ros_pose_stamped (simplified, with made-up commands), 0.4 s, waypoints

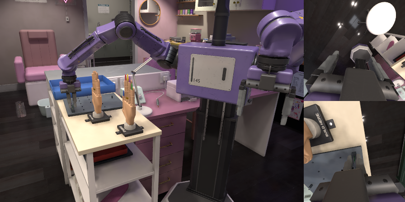R 404 -612 55, 0 0 -100, 83 -56 -1, 14. L 504 248 244, 0 0 -100, 0 -100 0, 94. Base. Camera 1115 268 475, -81 -47 -35, -51 86 2
right_pose: {position: {x: 0.4041, y: -0.6120, z: 0.0550}, orientation: {x: -0.884, y: -0.468, z: 0.001, w: 0.002}}
right_gripper: {position: 0.0145}
left_pose: {position: {x: 0.5045, y: 0.2477, z: 0.2445}, orientation: {x: -1.000, y: 0.000, z: 0.000, w: 0.000}}
left_gripper: {position: 0.0940}
base: {forward: 0.0000, left: 0.0000, turn_left: 0.000}

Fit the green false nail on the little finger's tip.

right_pose: {position: {x: 0.4042, y: -0.6121, z: 0.0539}, orientation: {x: -0.883, y: -0.469, z: -0.002, w: 0.005}}
right_gripper: {position: 0.0105}
left_pose: {position: {x: 0.5044, y: 0.2479, z: 0.2444}, orientation: {x: -1.000, y: 0.000, z: 0.000, w: 0.000}}
